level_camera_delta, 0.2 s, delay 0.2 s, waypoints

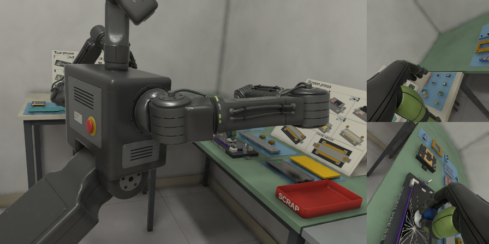R 217 354 1073, 17 98 15, -20 -11 97, 4, tips 16 36 124, 24 55 125, 6 56 125, -10 43 56, -22 42 51. L -238 173 1324, 13 94 32, -39 34 -85, 96, tips 15 12 123, 21 -106 124, 4 -106 125, -13 -107 122, -28 -104 102. Base. Camera 403, 2 28 96, 100 -8 0

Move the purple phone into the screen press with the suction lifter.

R501507497499501499496t501518493i498493497m500490495r500500500l500500500 L500500500500501499500 B500500501
